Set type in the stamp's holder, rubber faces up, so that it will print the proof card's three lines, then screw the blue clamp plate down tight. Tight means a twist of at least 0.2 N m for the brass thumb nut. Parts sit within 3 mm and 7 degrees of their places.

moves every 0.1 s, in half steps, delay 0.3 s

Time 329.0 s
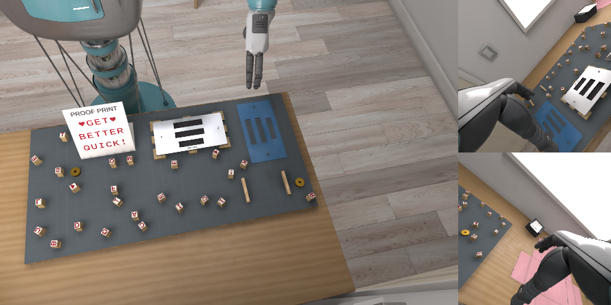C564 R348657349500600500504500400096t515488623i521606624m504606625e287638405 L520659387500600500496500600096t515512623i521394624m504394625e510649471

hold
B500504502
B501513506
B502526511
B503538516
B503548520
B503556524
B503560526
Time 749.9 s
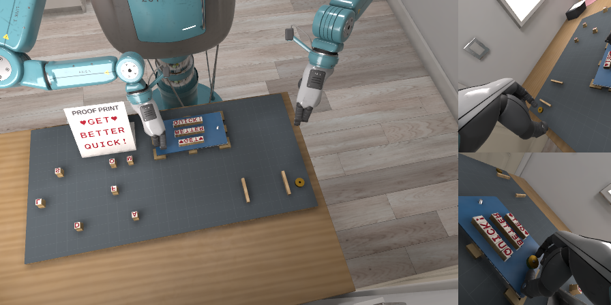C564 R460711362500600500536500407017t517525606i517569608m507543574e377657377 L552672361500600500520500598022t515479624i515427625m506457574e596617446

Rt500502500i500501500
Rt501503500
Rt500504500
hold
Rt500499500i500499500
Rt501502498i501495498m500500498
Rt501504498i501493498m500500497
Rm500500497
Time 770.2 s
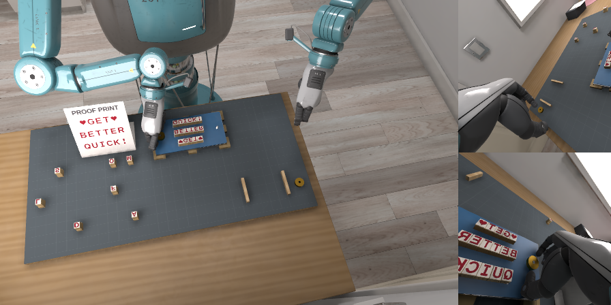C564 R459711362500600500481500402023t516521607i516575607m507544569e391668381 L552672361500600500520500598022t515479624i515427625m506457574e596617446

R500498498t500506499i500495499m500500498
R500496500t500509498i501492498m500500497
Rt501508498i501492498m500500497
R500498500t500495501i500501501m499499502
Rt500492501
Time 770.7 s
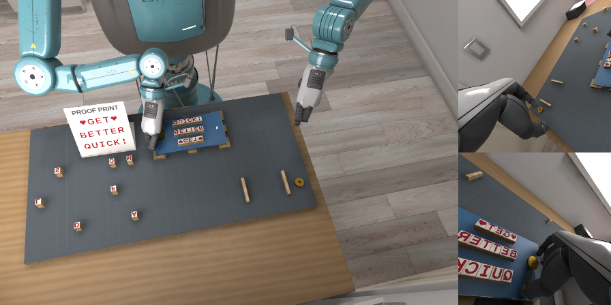C564 R459711362500600500481500402021t517524606i516574607m507544573e391668381 L552672361500600500520500598022t515479624i515427625m506457574e596617446

Rt500492501m500500503
hold
Rt500499500
Lt500503501i500496501
Rt500501500 Lt500513502i499486502
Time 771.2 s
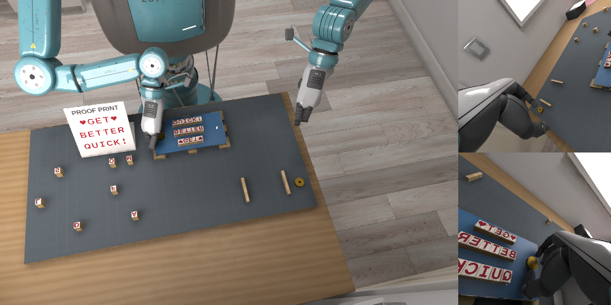C564 R459710362500600500481500402021t517522606i517572607m506543574e391667381 L552672361500600500520500598022t515479624i515427625m506457574e596617446

Lt500523502i500479501
Lt501526499i501473497
Lt501521497
hold
hold
hold
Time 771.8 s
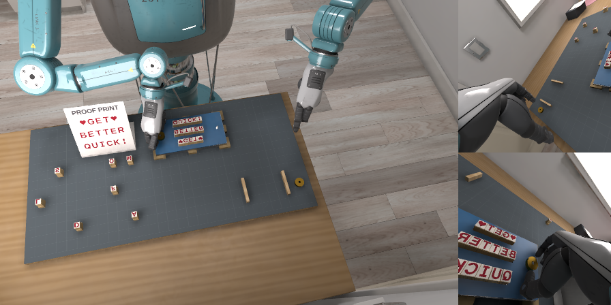C564 R459710362500600500481500402022t517521606i517572607m506544574e391667381 L552672361500600500520500598054t515500626i515405626m506456574e596617446

hold
R500486500 L503510490t499496501i499504501
R500470500 L507522477500498500500t499489501i499513502
R500448498e508476475 L512542459500496500500t500485501i500517497
R499434496500498500500e507430440 L514558443500496500500t500487497i500514494
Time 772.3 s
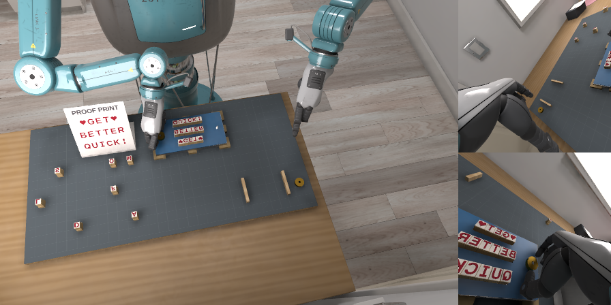C564 R459710362500600500481500402022t517522606i517572607m506544574e391667381 L552672361500600500520500598071t516512623i516395624m506456574e596617446

R484432486500490500500e483412439 L518568434500496500500t500490492i500511487
R464438473502480502500e449424462 L520570428500496500500t501488484i501511486
R445446460502468500500e409436489 L520572428498494500500t500490485i501511489
R431452448502458500500e381430509 L520574428498494500500t501490490i501503495
R421456442502454500500e368424530 L517574438498496498500t500496496i500502499
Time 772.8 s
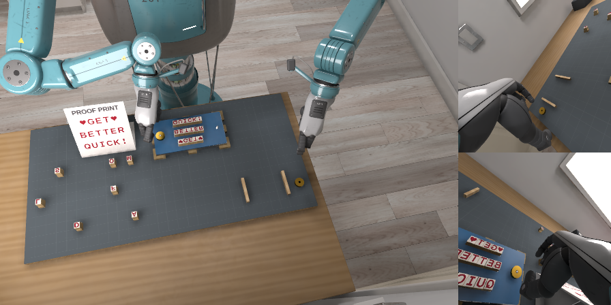C564 R457695360500600499486499401022t517522606i517572607m506544574e391656371 L555686348500600501517499599040t515492620i515418615m506456574e593621436

R420456440502452500500 L513568449498496498500t500497499i500502500
R422456440500452500500 L509552469t500500499i500501499
R422456440500452500500 L506532487t500497499i500503499m500500499
R424456440500454500500 L503514496t500498500i500501500m500500501
R429458443500456498500 Lt500498500i500503500m500500499
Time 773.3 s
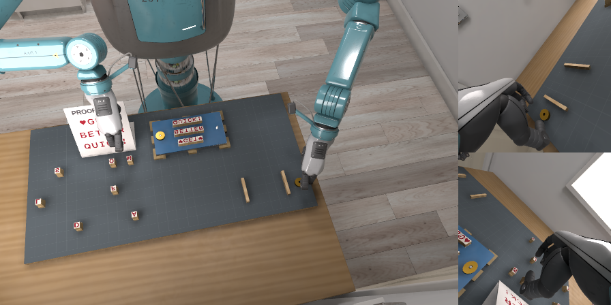C564 R439683346499600501525501403022t517522606i517572607m506544574e362637375 L560704332500600501513499599025t516481607i516426608m506456574e585630421

R446466456498466498500 Lt500501500i500500501m500500501
R464478471498478500500 Lt500500499i500501500
R482490487500488500500 Lt500497499i500504499m500500498
Lt500501500i500500499m499500500
Lt501500500i500499500m500500501
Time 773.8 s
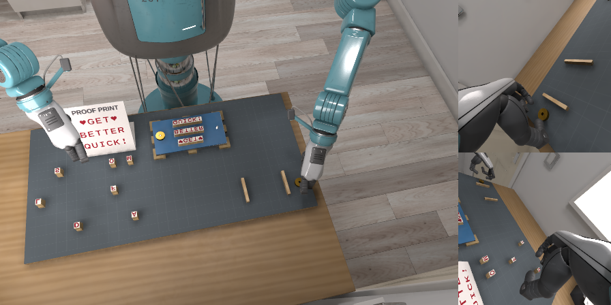C564 R421673333500600500558500418022t517522606i517572607m506544574e344624388 L560707331500600500513500599022t516480606i517428608m506456574e583632419

Lt501500501m500500501
hold
hold
L498510498
L496518497
L498526500
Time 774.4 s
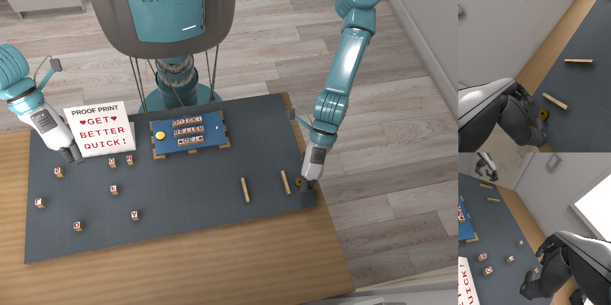C564 R420672332500600500561500420022t517522606i517572607m506544574e343624390 L560707331500600500513500599021t517478607i517428607m506456574e583632420

L498530500
L500528500
L500522500
L500514500
L500508500
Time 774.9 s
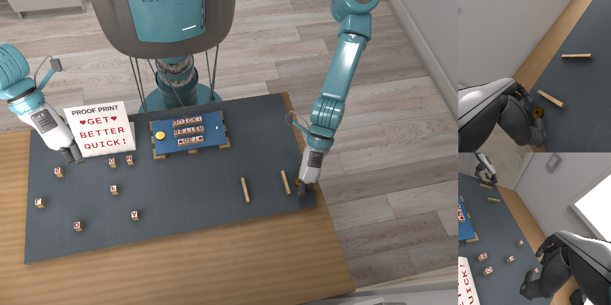C564 R420672332500600500561500420022t517522606i517572607m506544574e343624390 L560712331500600500513500599021t517478607i517428607m506456574e582634418

L500504500
hold
hold
Li500499501
Lt500495500i500504501
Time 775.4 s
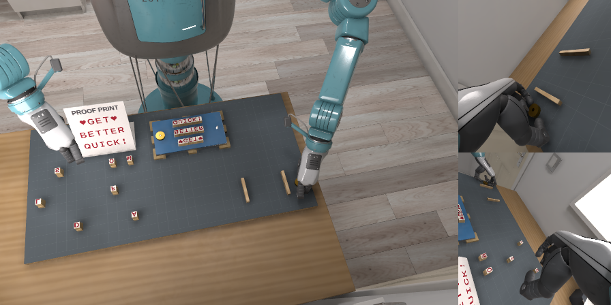C564 R420672332500600500561500420022t517522606i517572607m506544574e343624390 L560715331500600500513500599021t517478607i517428607m506456574e581636418

hold
L500502500i500505500
Lt500498500i501505500
Li501505500
Lt500498500i500505500
Lt500498500i500505500
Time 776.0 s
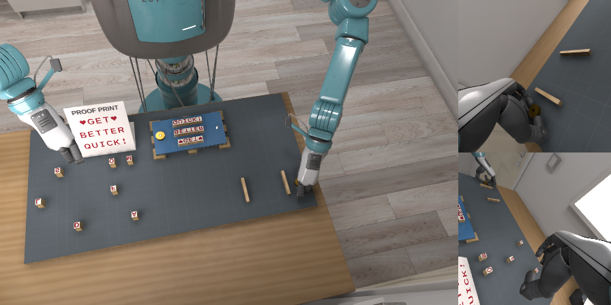C564 R420672332500600500561500420022t517522606i517572607m506544574e343624390 L560715331500600500513500599015t517474607i517432608m506456574e581636418

Lt500501500i500501500
Lt500499499i500502499
Lt501497498i501504498m500500497
Lt501495498i501505498
L500502500i501505498m500500497
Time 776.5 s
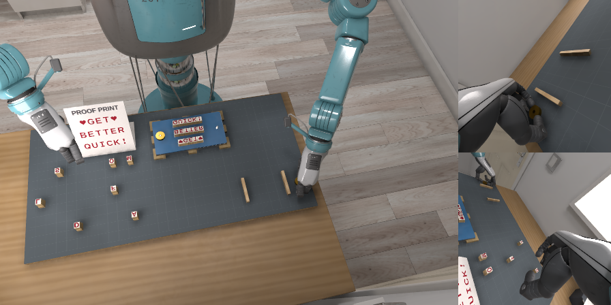C564 R420672332500600500561500420022t517522606i517572607m506544574e343624390 L560715331500600500513500599012t517473607i517435608m506456574e581636418

Lt500495498i501506498m500500497
Lm500500497
Lm500500497
Lm500500497
hold
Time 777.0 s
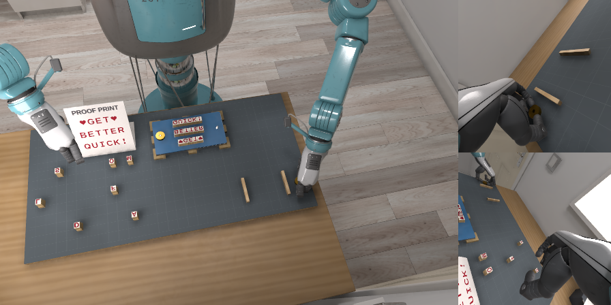C564 R420672332500600500561500420022t517522606i517572607m506544574e343624390 L560715331500600500513500599010t517471606i518436607m506456570e581636418

L500500500m500500497
L500494500
L500484500
L500464498m500499498
L498452500
L491450507500496500500
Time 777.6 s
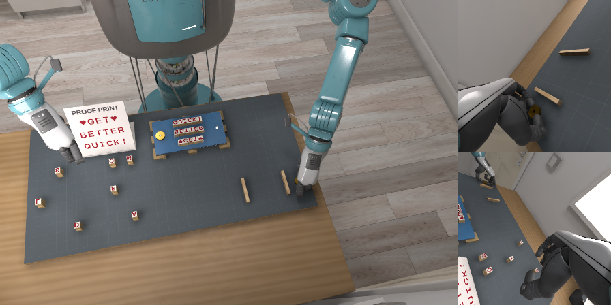C564 R420672332500600500561500420022t517522606i517572607m506544574e343624390 L560715331500600500513499599010t517471606i518436608m506456565e581636418

L478458515500494500500
L450474535502488500500
L425488556502480500500
L407496569500474500500
L398500574500472502500
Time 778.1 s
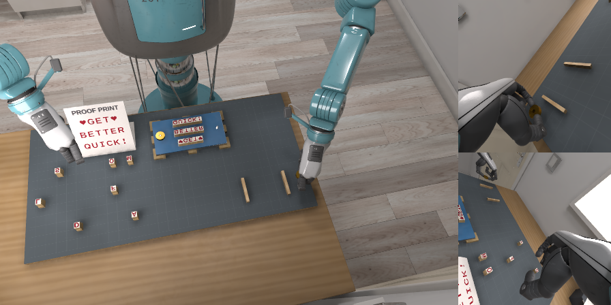C564 R420672332500600500561500420022t517522606i517572607m506544574e343624390 L558704333501600500511500599010t517471606i518436608m506455563e584632421

L396500576500470502500e484528488
L394500578500470500500e473532474
L394500578500472500500e459540464
L396502576502472500500e446548456
L405506571502474500500e436550454
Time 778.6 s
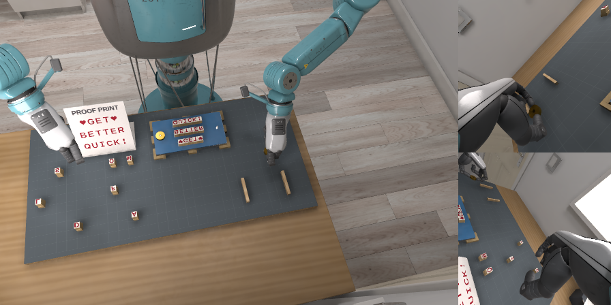C564 R420672332500600500561500420022t517522606i517572607m506544574e343624390 L534703350500600500488500599010t517471606i518436608m506455563e584637423

L416510563502476498500e433550458
L443514542500484498500
L471518522500492500500
L489516508
L498512502502500500500
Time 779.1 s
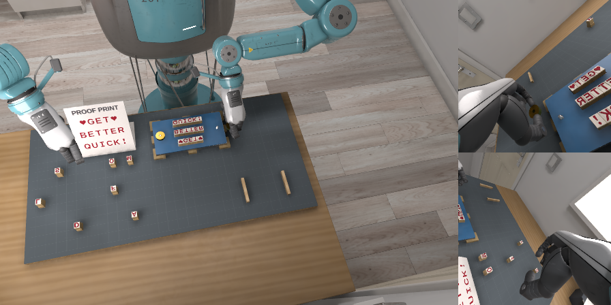C564 R420672332500600500561500420022t517522606i517572607m506544574e343624390 L509703369500600500465500594010t517471606i518436608m506455563e570649413

hold
hold
L500500500
hold
hold
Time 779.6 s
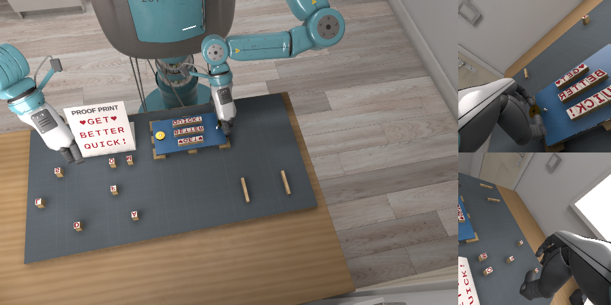C564 R420672332500600500561500420022t517522606i517572607m506544574e343624390 L505707372500600500461500592010t517471606i518436608m506455563e566652412

L498500500
L494502497
L490504497
L488504496
L490502497
L490502497
L492504497
L494504497
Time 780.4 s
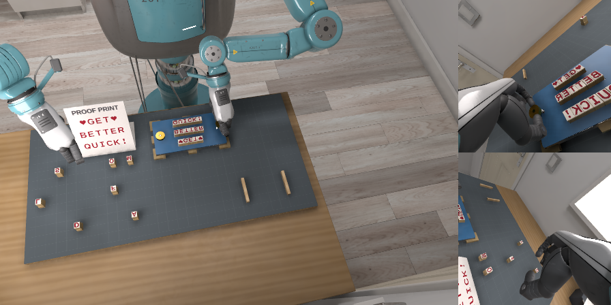C564 R420672332500600500561500420022t517522606i517572607m506544574e343624390 L503707371500600500461500592010t517471606i518436608m506455563e565653411

hold
L500502500
L500504500
L500506500
L500506500
